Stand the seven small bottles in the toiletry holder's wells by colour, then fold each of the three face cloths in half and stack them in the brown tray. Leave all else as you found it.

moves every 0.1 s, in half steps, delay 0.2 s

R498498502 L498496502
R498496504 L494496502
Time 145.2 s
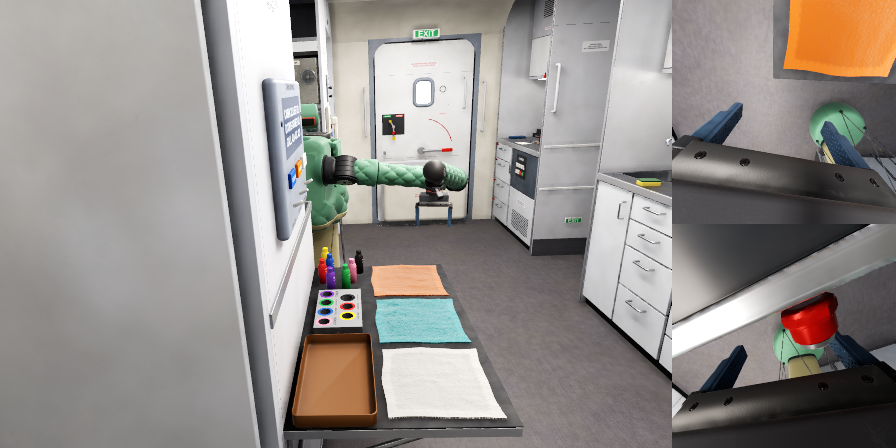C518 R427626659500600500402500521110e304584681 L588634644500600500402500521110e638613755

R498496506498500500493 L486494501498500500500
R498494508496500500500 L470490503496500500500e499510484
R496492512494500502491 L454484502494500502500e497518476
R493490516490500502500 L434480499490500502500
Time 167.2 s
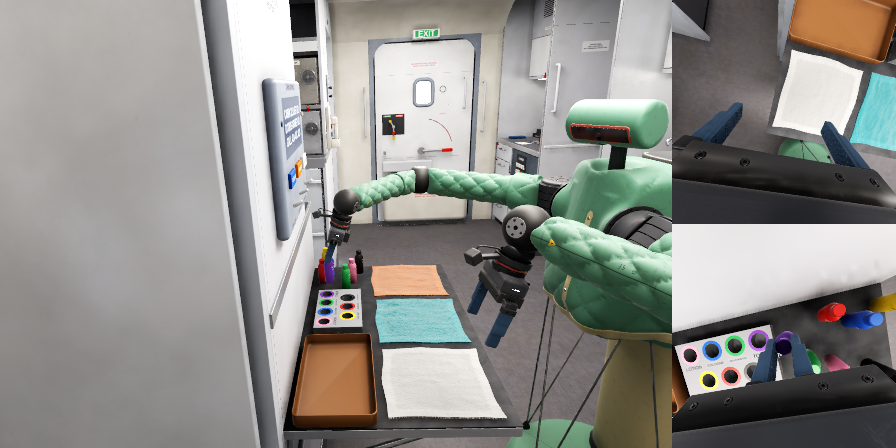C518 R482641579466594501503500600020e580594678 L564617432466594501502500600110e661586335

R498498460
R497500468
R499506476
R501512484
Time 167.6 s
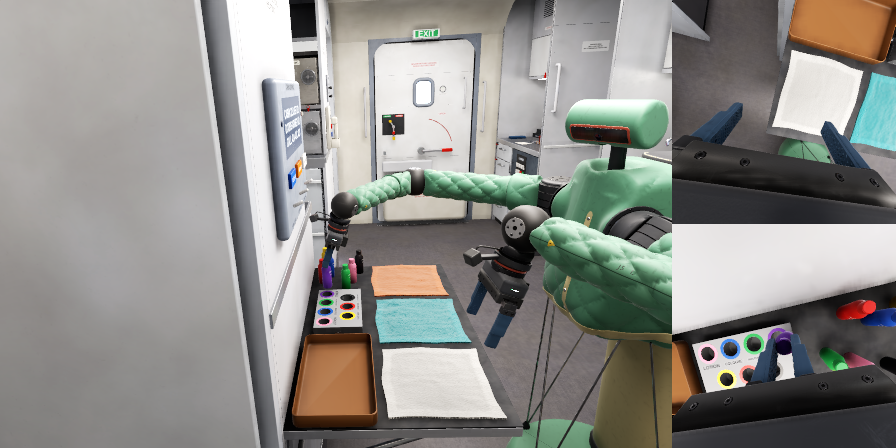C518 R481641571466594501503500600020e575594672 L564617432466594501502500600110e661586335

R500514492e489506486
R502510498
hold
hold
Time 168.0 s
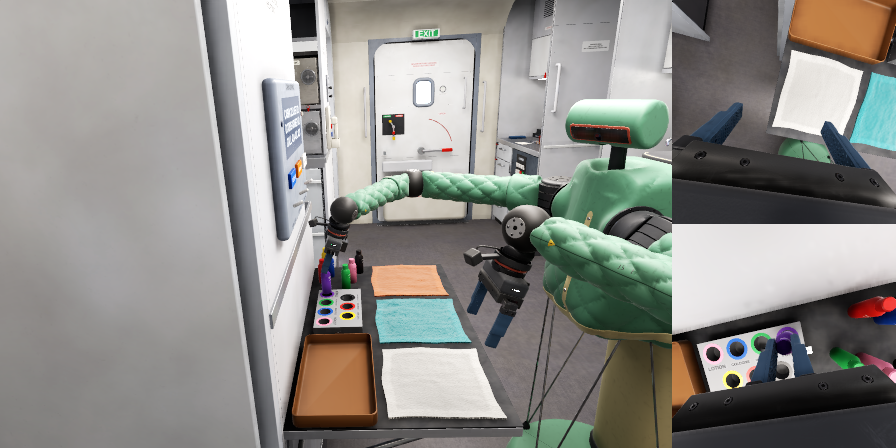C518 R481644568466594501503500600020e573595670 L564617432466594501502500600110e661586335

hold
R502502502
R502508502
R502514502
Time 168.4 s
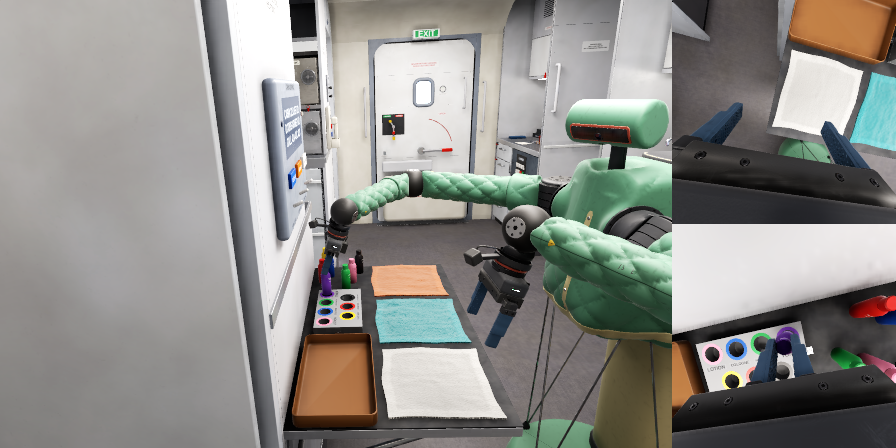C518 R481645567466594501503500600020e573595670 L564617432466594501502500600110e661586335

R502516502
R502516502
R502516502
R502514502
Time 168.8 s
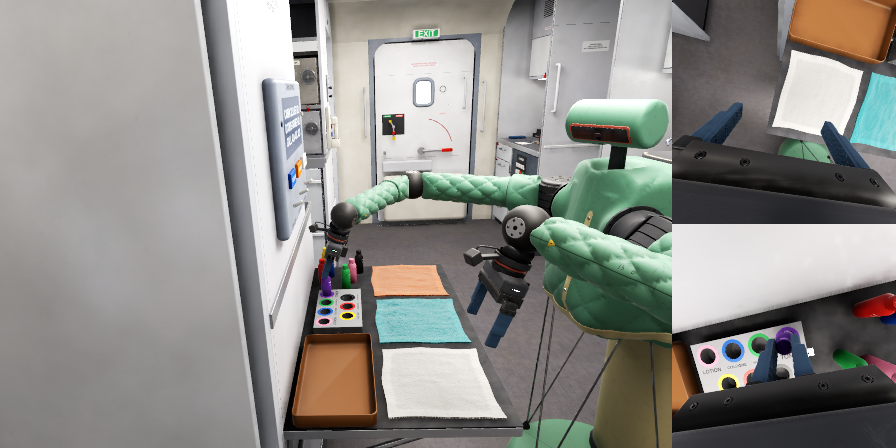C518 R481649568466594501503500600020e573597670 L564617432466594501502500600110e661586335

R502510502
R502508502
R502506500
hold
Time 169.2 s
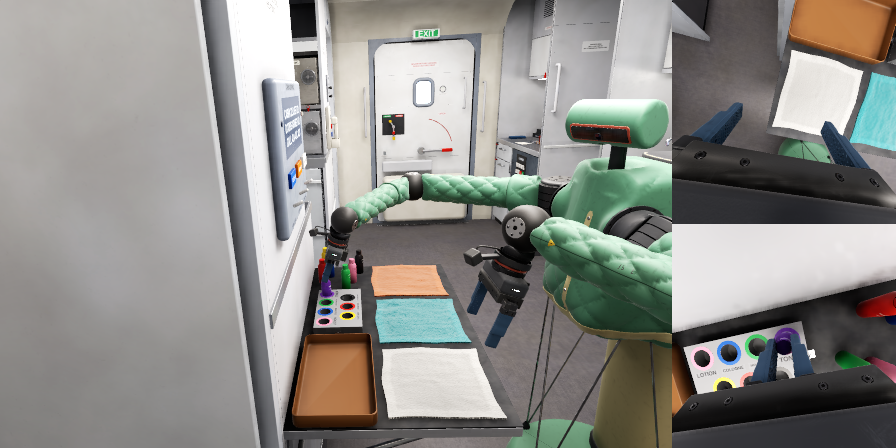C518 R481651568465594501503500600020e573598670 L564617432466594501502500600110e661586335

hold
hold
R502504502498500498518
hold
R502504502500500500500
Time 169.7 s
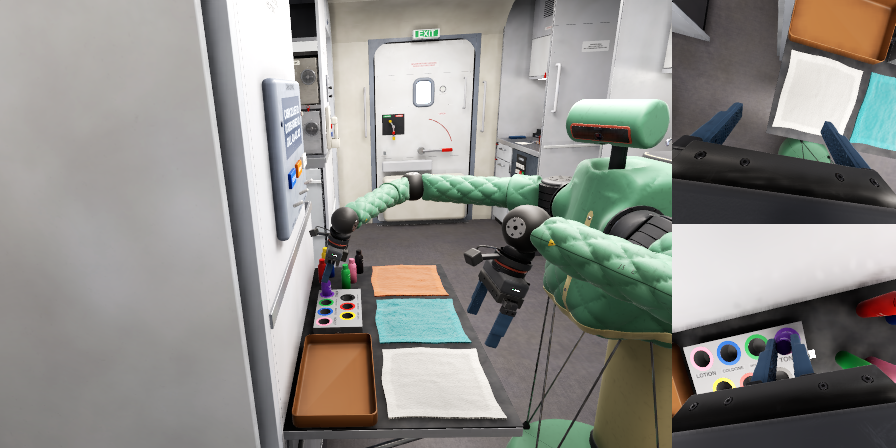C518 R481651568465594501503500600020e573598670 L564617432466594501502500600110e661586335

hold
hold
hold
hold
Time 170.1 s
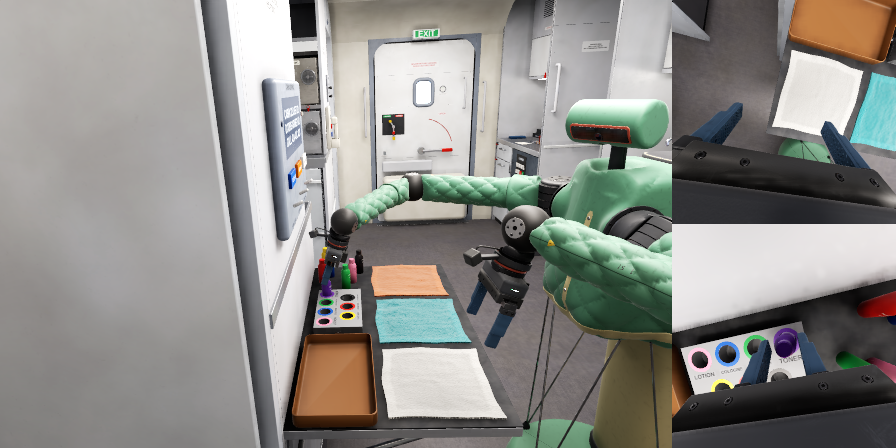C518 R480653568466594501503500600038e573599670 L564617432466594501502500600110e661586335

hold
hold
hold
hold
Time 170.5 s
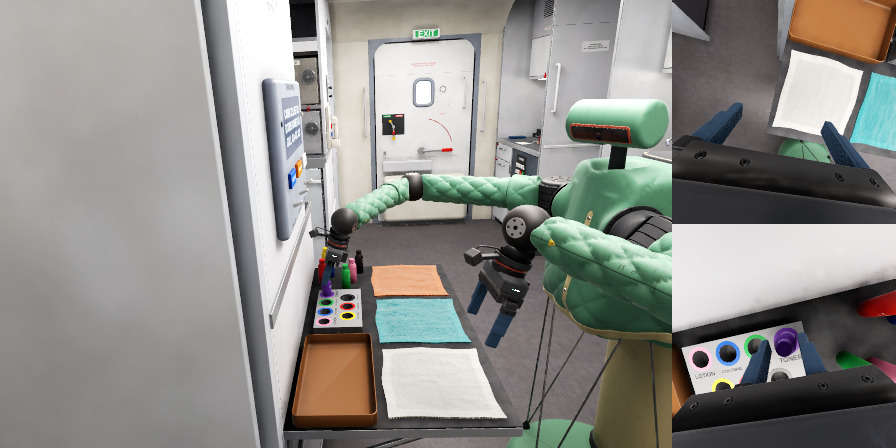C518 R481652568466594501503500600038e573599670 L564617432466594501502500600110e661586335

R502488500
R504476502
R504462502
R506454508
R515456525
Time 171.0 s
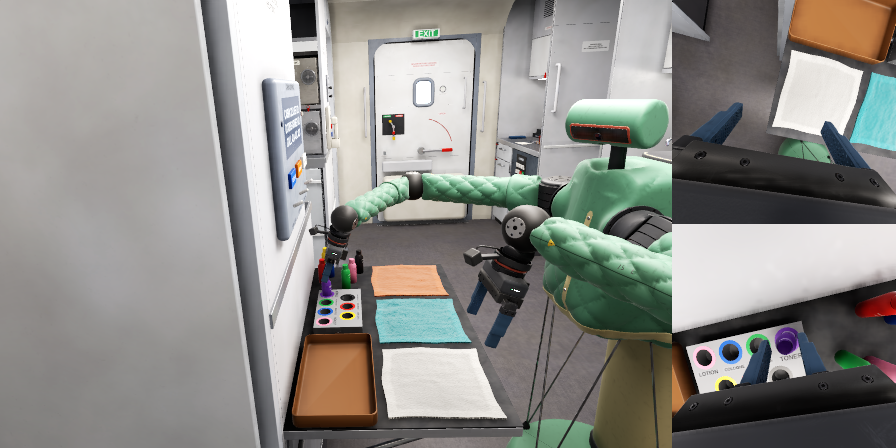C518 R481647568466594501503500600038e573597670 L564617432466594501502500600110e661586335

R528462543
R540478560
R543492568
R545500570
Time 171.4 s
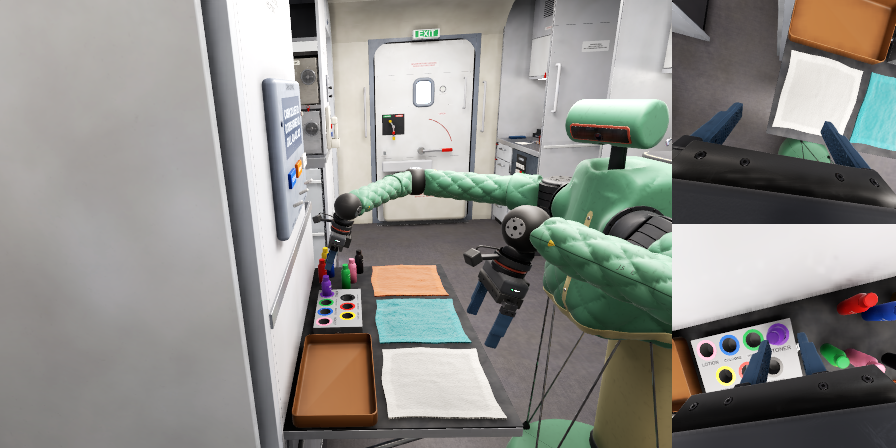C518 R486641576465594501503500600038e579594678 L564617432466594501502500600110e661586335

R542504564
R536512553
R528522543
R519532527
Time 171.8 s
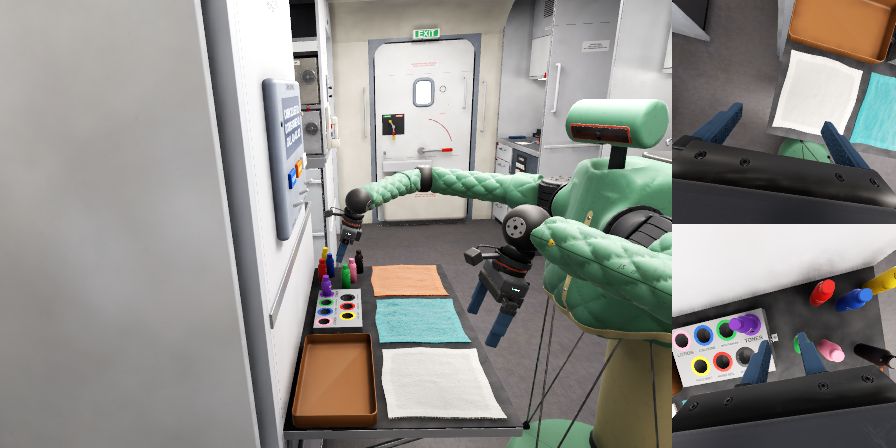C518 R495642589465594501503500600038e590595689 L564617432466594501502500600110e661586335

R508536512e504510504
R504534504e496512496
R502526502e494514496
R502516502 Le490496502
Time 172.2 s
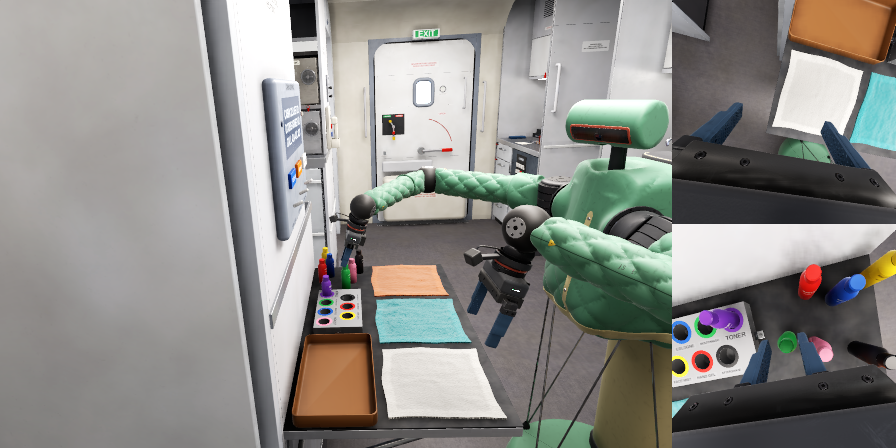C518 R497650593466594501503500600038e593598692 L564617432466594501502500600110e661586335

R502512502e492512492
R502500502 Le494486500
Re494508496
Le490498502
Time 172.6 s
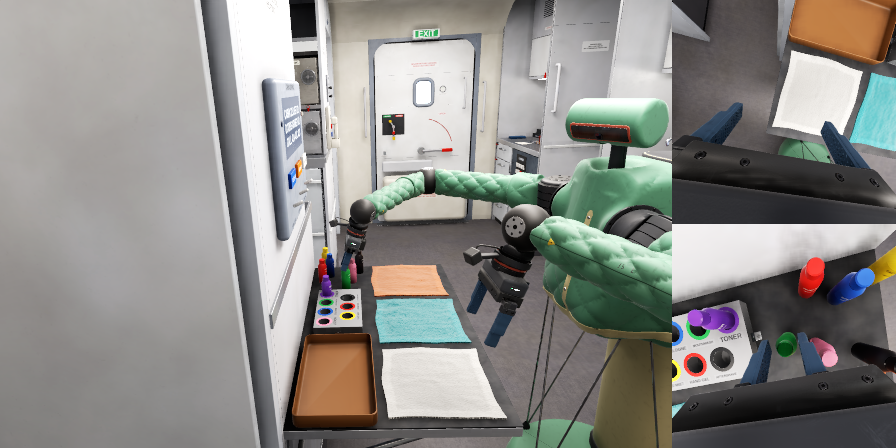C518 R497653593466594501503500600038e594599692 L564617432466594501502500600110e661586335

R500492500500500500494e494498496
Re494510494
hold
R502494502500500502494
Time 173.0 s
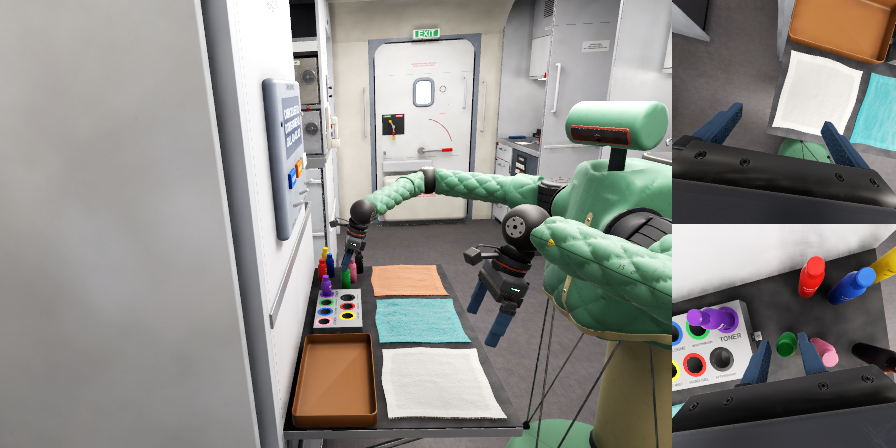C518 R497653592466594501503500600032e593599692 L564617432466594501502500600110e661587335

hold
R502496502498500500494
hold
R502502502500500500494
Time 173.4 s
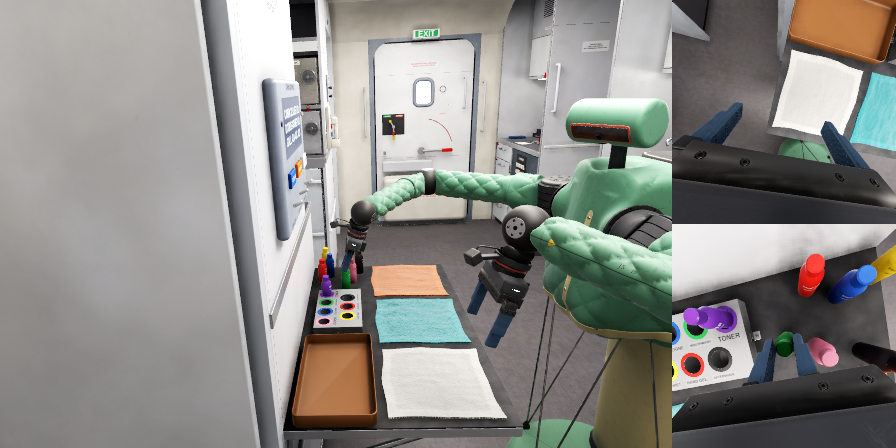C518 R497653593466594501503501600021e594599692 L564617432466594501502500600110e661585335

hold
hold
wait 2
R500490502
R500476502
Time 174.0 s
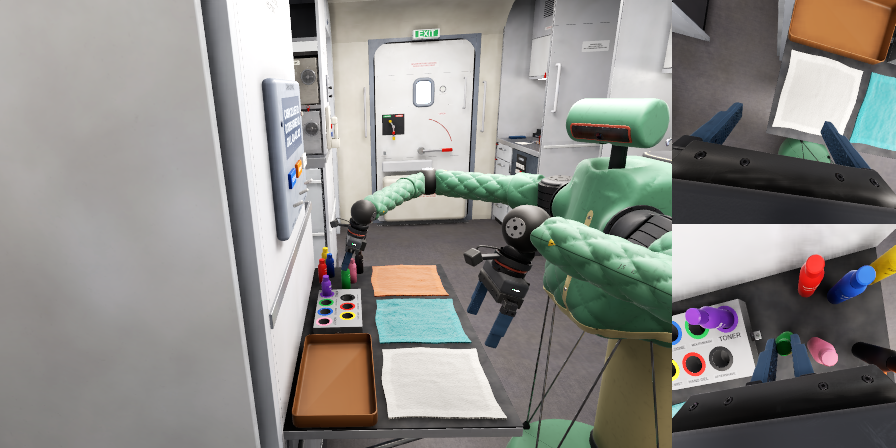C518 R497653593465594501503500600020e594599692 L564617432466594501502500600110e661585335

R502460500
R504450496
R505446480
R503452462
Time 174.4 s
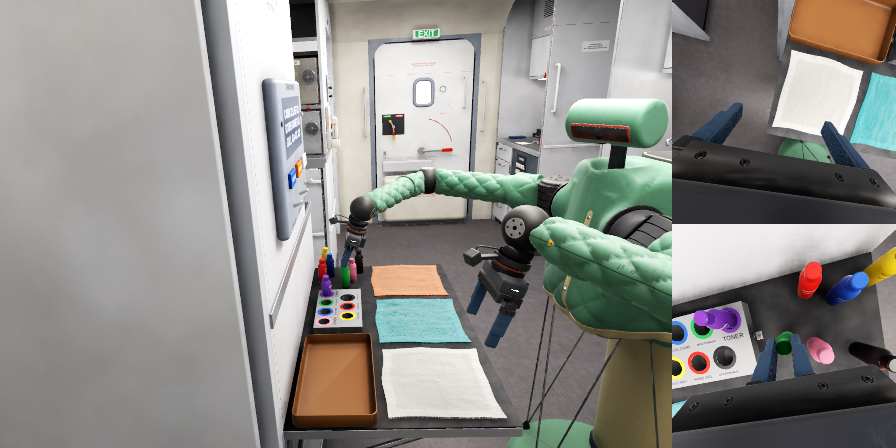C518 R497647592466594501503500600020e593596692 L564617432466594501502500600110e661586335

R502470440
R503488426e450494450
R503498422e450496448
R505496420
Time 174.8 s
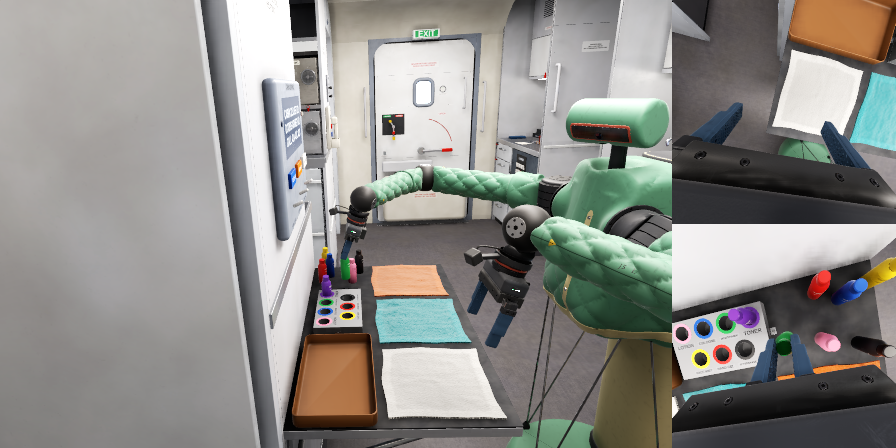C518 R497640580466594501503500600020e586593685 L564617432466594501502500600110e661586335

R505496420
R501496424
R487498431
R468498443
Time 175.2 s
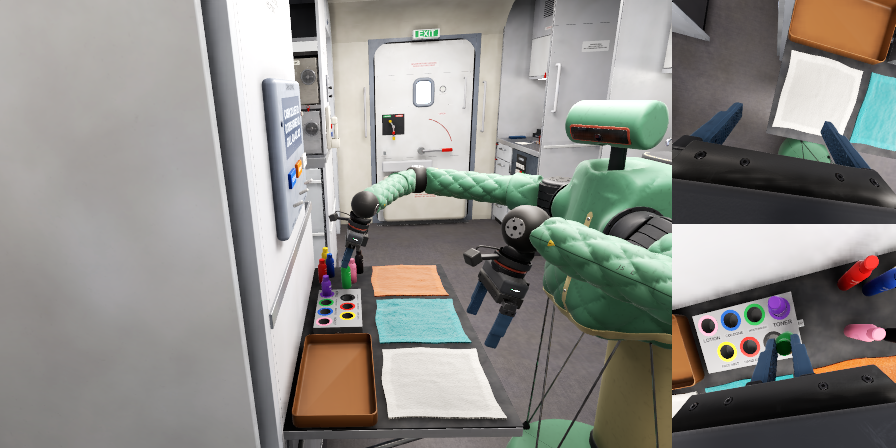C518 R497640562466594501504500600020e576593673 L564617432466594501502500600110e661586335

R455500464
R451500486
R454500498
R460500500
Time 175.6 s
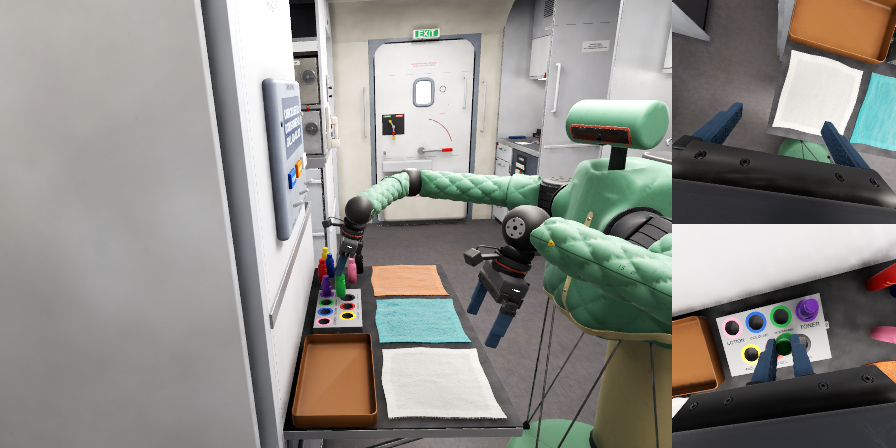C518 R488640553466594501504500600020e569593663 L564617432466594501502500600110e661586335

R470506503
R480512501
R492514500
R498510502
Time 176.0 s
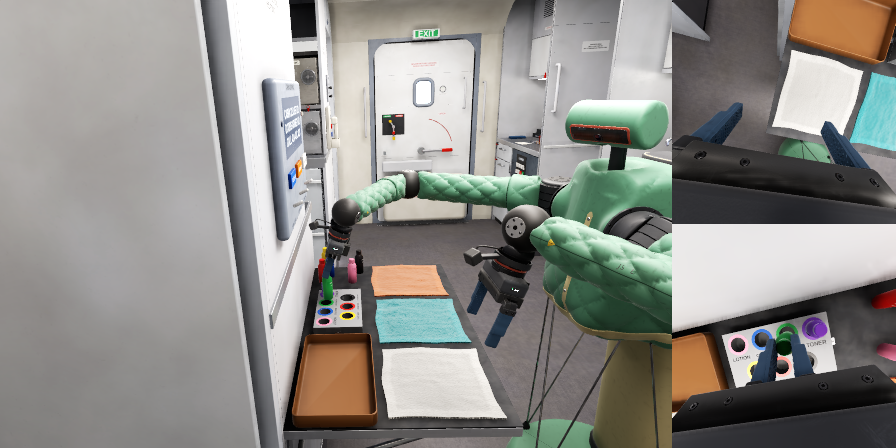C518 R481642553466594501503500600020e567594660 L564617432466594501502500600110e661586335

R502504502
hold
hold
hold
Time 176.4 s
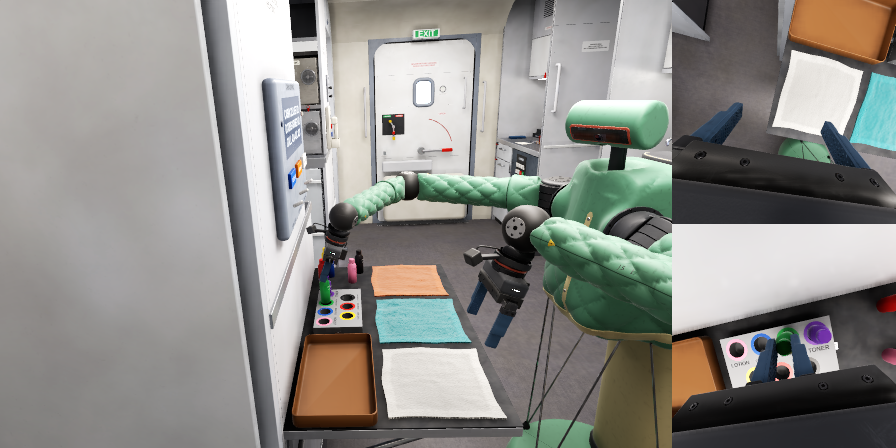C518 R480644553465594501503500600020e567595660 L564617432466594501502500600110e661586335

R502502502
R502506502
R502512502
R502514502
R502516502
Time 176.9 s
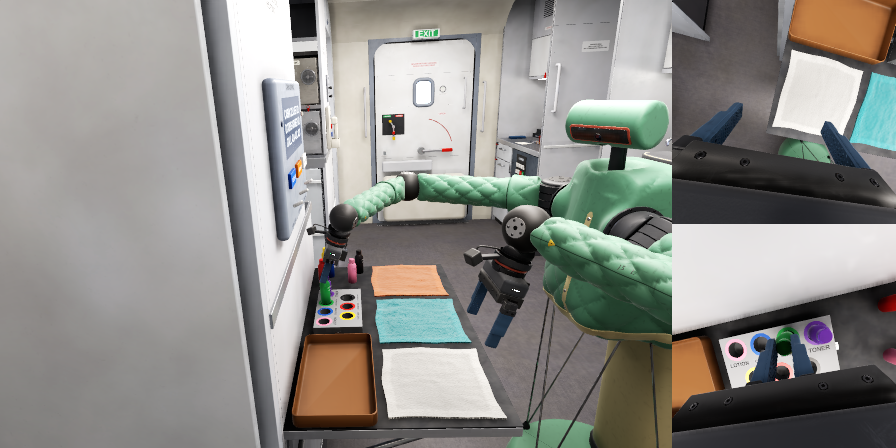C518 R480646553466594501503500600020e567596660 L564617432466594501502500600110e661586335

R502514502
R504512502
R504510502
R502508502
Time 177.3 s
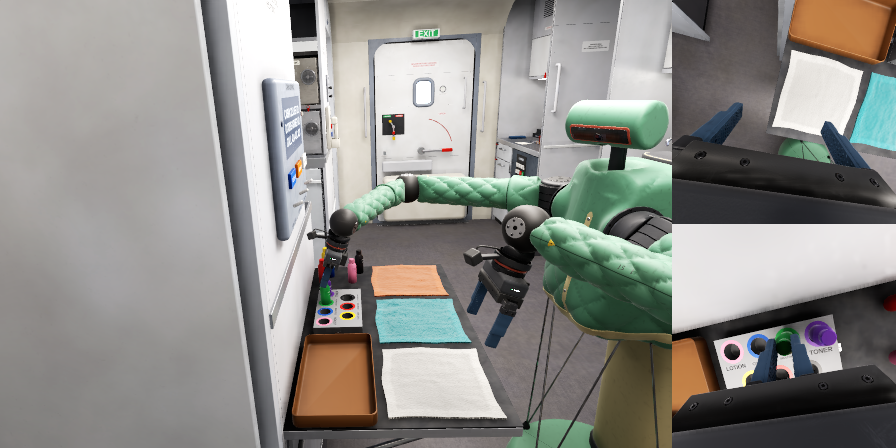C518 R480650553466594501503500600020e567598660 L564617432466594501502500600110e661586335

R502504502
R502500500
hold
hold
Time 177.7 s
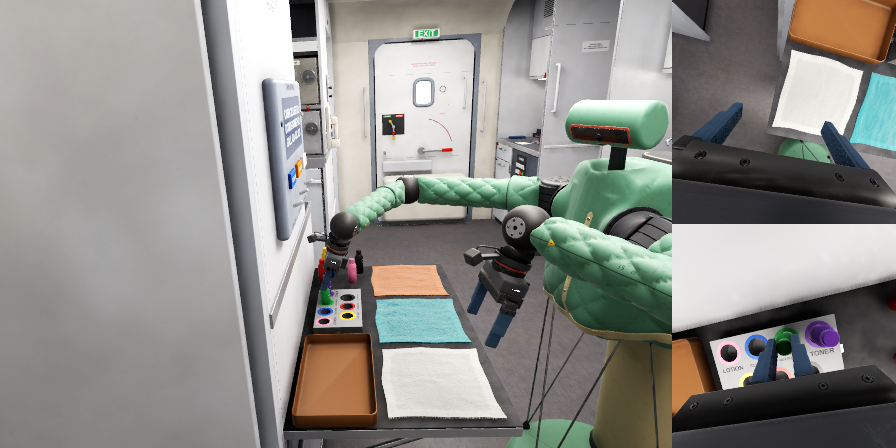C518 R480651553465594501503500600020e567599660 L564617432466594501502500600110e661586335

hold
R502498502500500500518
hold
hold
R502498502
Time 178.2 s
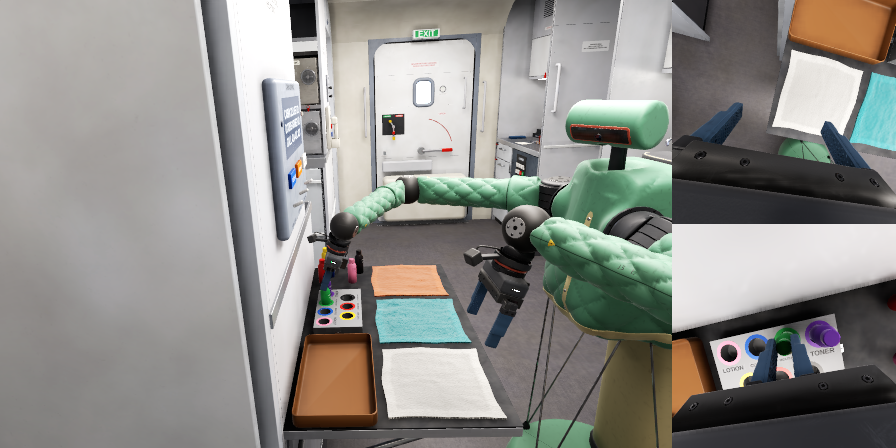C518 R480652553465594501503500600038e567599660 L564617432466594501502500600110e661586335

hold
hold
R502486502
R502472502
R502456504
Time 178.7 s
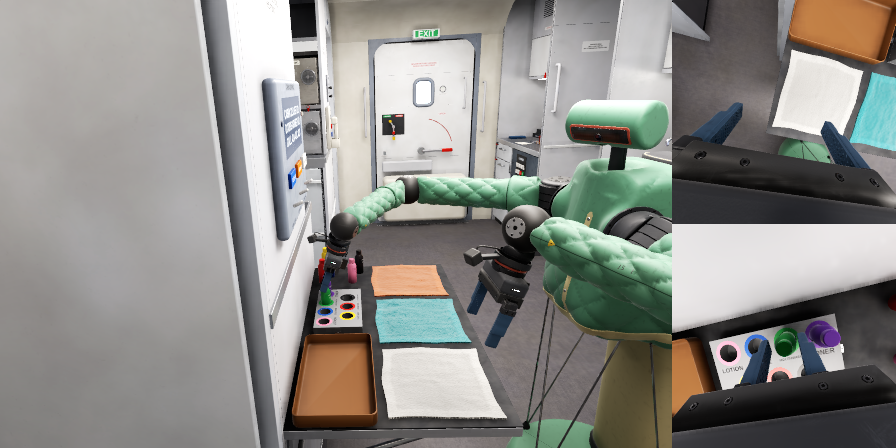C518 R480650553465594501503500600038e567598660 L564617432466594501502500600110e661586335

R504448512
R505454538
R503470566
R503484584e530494545
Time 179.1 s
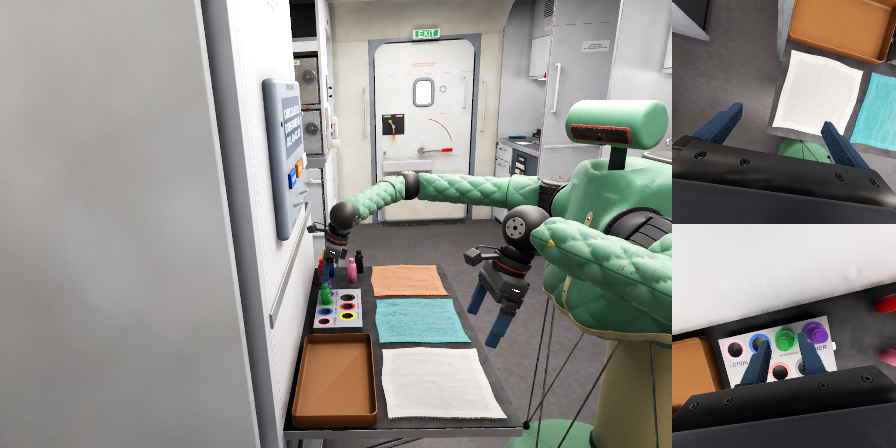C518 R481642557465594501503500600038e568594663 L564617432466594501502500600110e661586335

R505494588
R505500588
R504500590
R504500592
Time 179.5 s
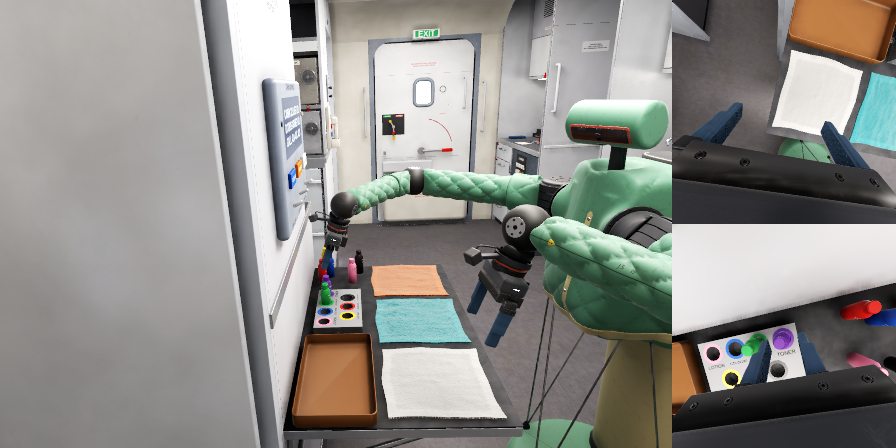C518 R481640575465594501503500600038e577593675 L564617432466594501502500600110e661586335

R506500590
R504500590
R504500590
R505500588
